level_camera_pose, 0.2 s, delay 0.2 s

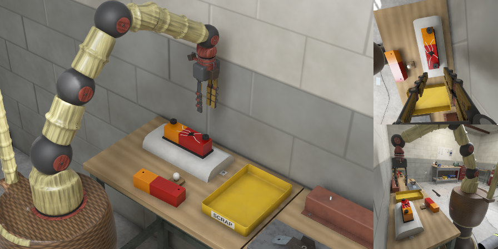R 68 1193 1832, 0 100 0, 73 1 68, 46. Camera 1460, 0 57 82, 100 0 0
R517798708500600500573501568046

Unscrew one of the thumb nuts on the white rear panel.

R517808708500600500573500568046
